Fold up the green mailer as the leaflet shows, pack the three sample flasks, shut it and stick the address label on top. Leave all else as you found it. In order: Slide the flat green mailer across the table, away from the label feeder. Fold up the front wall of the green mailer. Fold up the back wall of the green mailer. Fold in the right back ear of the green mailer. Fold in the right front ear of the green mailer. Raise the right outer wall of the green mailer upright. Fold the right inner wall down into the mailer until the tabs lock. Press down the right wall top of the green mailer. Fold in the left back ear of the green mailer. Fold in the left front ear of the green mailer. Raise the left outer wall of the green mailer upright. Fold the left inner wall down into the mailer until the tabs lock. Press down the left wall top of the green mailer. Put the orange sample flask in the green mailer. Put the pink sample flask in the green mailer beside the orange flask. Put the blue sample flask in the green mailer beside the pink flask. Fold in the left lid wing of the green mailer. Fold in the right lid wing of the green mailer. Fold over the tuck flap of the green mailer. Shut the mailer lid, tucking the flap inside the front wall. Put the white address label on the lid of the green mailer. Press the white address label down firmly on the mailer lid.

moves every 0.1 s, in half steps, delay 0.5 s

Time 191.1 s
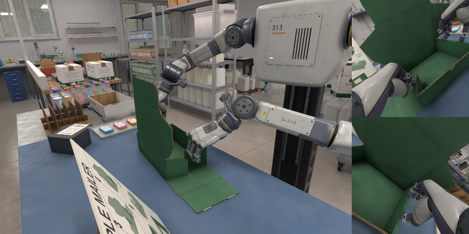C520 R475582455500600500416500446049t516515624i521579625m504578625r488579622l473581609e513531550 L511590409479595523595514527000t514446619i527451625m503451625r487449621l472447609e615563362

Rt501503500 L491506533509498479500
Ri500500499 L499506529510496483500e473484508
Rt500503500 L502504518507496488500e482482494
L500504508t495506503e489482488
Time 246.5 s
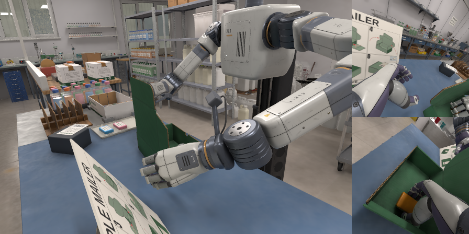C520 R478600443495599509547511413051t515513625i522580625m504580625r488580622l472575609e491557535 L487569364460553575588500547049t515485624i521421625m504422625r487421622l472419609e599510357

R503406549500516500500i500503500r500505500l501508500
R491428576498528499500m500503500
R478456596498536499500l500503500
R468474600498538499500l500502500
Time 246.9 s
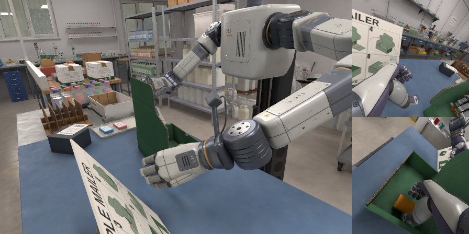C520 R479592443495599509547511413053t515513625i522581625m504580625r488580622l472576609e490556535 L487569364460553575588500547049t515485624i521421625m504422625r487421622l472419609e599510357

R457488597498540500500
R449494588498540500500
R437498581496542501500
R429502574496540501500
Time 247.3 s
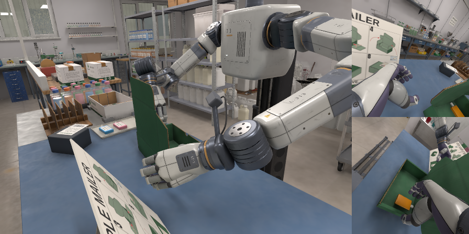C520 R479574453496600509535510407060t515509625i521584625m504584625r488585622l473585609e486552543 L487569364460553575588500547049t515485624i521421625m504422625r487421622l472419609e599510357

R420504568498540500500
R415508566498540500500
R410508563498542500500
R410510563496542501500
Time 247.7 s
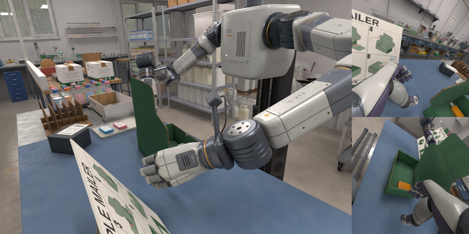C520 R470572472498600508509508401060t515509625i521584625m504584625r488585622l472587609e488552562 L487569364460553575588500547049t515485624i521421625m504422625r487421622l472419609e599510357

R410508563496540501500
R410510563496540501500
R413512560498540500500
R419518556499542502500
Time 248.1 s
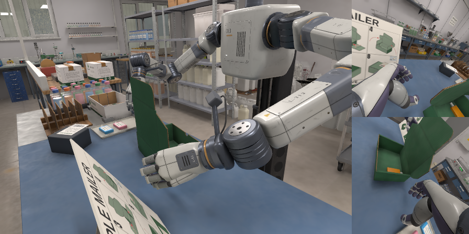C520 R455573485499600506482505402060t515509625i521584625m504584625r488585622l472587609e491549574 L487569364460553575588500547049t515485624i521421625m504422625r487421622l472419609e599510357

R428528550499542502500
R440540541497540503500
R465556525496536501500
R486564511498530500500
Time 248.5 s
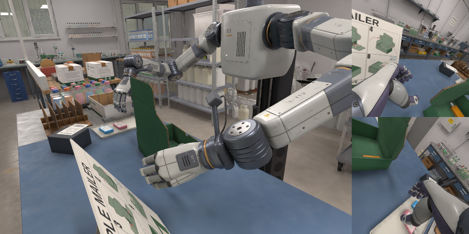C520 R437575497501600503456503410060t515509625i521584625m504584625r488585622l472587609e493548581 L487569364460553575588500547049t515485624i521421625m504422625r487421622l472419609e599510357

R498546500498518500500
hold
R500502500500502502500
hold
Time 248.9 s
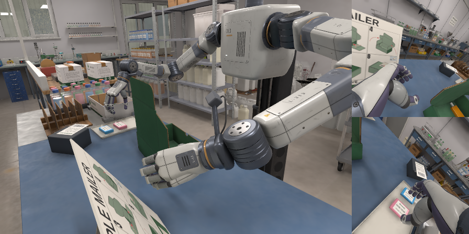C520 R424581507501600501433501426060t515509625i521584625m504584625r488585622l472587609e495548582 L487569364460553575588500547049t515485624i521421625m504422625r487421622l472419609e599510357

hold
hold
R500528498500504500500
R498554499500508500500
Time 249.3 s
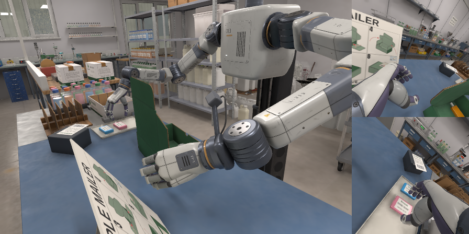C520 R423588507501600500425500434060t515509625i521584625m504584625r488585622l472587609e498552582 L487569364460553575588500547049t515485624i521421625m504422625r487421622l472419609e599510357

R500566498500508500500
R498554499500506500500t500505500i500494500m500494500r500495499l500494500
R500536500t500512500i500488500m500488500r500489499l500488500
Ri500488500m500488500r500488500l500488500
R500504500t500510500i500495500m500494500r500495500l500495500
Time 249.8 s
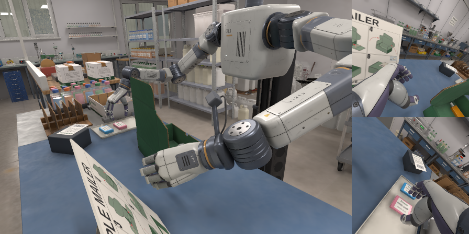C520 R423589507500600500424500435060t515509625i521584625m504584625r488585622l472587609e498552581 L487569364460553575588500547049t515485624i521421625m504422625r487421622l472419609e599510357

Rt500502499m500499499r500494500l500496500
Rt501512498i499494499m500498499r500499500
R500496500500498500500t502521495i499490497m500495498r500498500
R500464500500488500500t501524495i500489498r500497499
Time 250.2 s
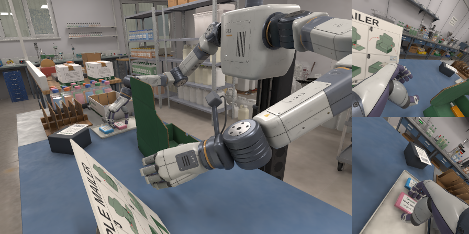C520 R423600507501600500422500438049t515514625i521578626m504578626r488579621l472580609e501556579 L487569364460553575588500547049t515485624i521421625m504422625r487421622l472419609e599510357

R502428500500478500500t501524494i500486497m501492498l500497500
R509404494500468500500t500523495
R523404484500462500500
R546418468500460500500
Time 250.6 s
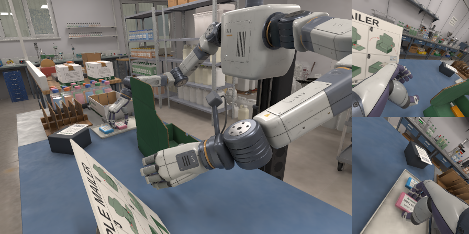C520 R423601507500600500422500438043t515517625i521574626m504574625r488573622l472573609e501556579 L487569364460553575588500547049t515485624i521421625m504422625r487421622l472419609e599510357

R565440454500460500500
R583464443500460498500
R592476437500460498500
R597484434500462498500
